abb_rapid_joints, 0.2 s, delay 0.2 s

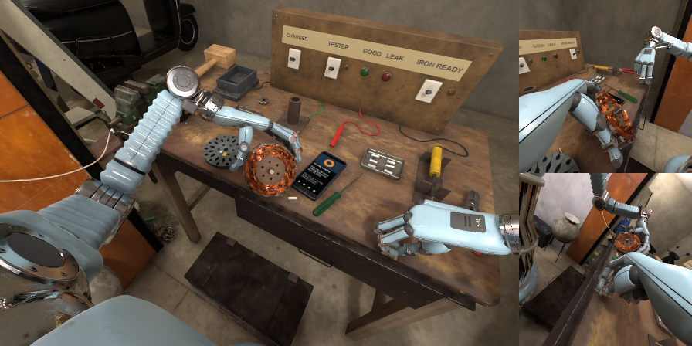R joints 33 44 -12 107 91 -85 -54, 454 -106 775, 0 -2 -100, -3 100 -2, 0, tips 16 82 125, 26 93 127, 6 93 127, -9 62 60, -21 61 52. L joints 27 43 11 94 94 -93 -16, 486 210 823, -45 -37 -81, -66 75 3, 108, tips 16 -13 121, 25 -165 121, 7 -165 122, -11 -166 117, -28 -163 96. Torso joints 272. Camera 156 39 1223, 56 32 -76, 50 -87 0
T_ROB_R: MoveAbsJ [32.9,44.3,-12.3,106.5,90.7,-85.1,-53.7], vmax, fine, tool0;
T_ROB_R: g_MoveTo 0.0;
T_ROB_R: Set_thumb [15.8,82.3,125.2];
T_ROB_R: Set_index [25.6,92.7,126.6];
T_ROB_R: Set_middle [6.2,92.6,126.7];
T_ROB_R: Set_ring [-9.4,61.5,60.1];
T_ROB_R: Set_little [-21.4,61.3,52.4];
T_ROB_L: MoveAbsJ [27.3,43.1,11.4,94.0,94.3,-92.6,-15.8], vmax, fine, tool0;
T_ROB_L: g_MoveTo 108.0;
T_ROB_L: Set_thumb [15.8,-12.6,120.9];
T_ROB_L: Set_index [24.9,-164.7,121.4];
T_ROB_L: Set_middle [6.8,-164.7,121.5];
T_ROB_L: Set_ring [-11.4,-165.6,116.8];
T_ROB_L: Set_little [-28.1,-162.9,95.6];
Set_torso [271.8];

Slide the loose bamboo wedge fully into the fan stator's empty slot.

T_ROB_R: MoveAbsJ [32.2,44.5,-12.2,107.4,90.6,-85.0,-53.4], vmax, fine, tool0;
T_ROB_R: Set_thumb [16.1,84.0,124.5];
T_ROB_R: Set_index [25.3,91.5,126.2];
T_ROB_R: Set_middle [6.1,91.0,126.2];
T_ROB_R: Set_ring [-9.4,63.5,59.1];
T_ROB_R: Set_little [-21.1,62.1,51.2];
T_ROB_L: Set_thumb [15.6,-12.5,120.8];
T_ROB_L: Set_index [25.0,-164.7,121.3];
T_ROB_L: Set_middle [6.8,-165.4,121.7];
T_ROB_L: Set_ring [-11.4,-165.4,116.9];
T_ROB_L: Set_little [-28.0,-162.9,95.6];
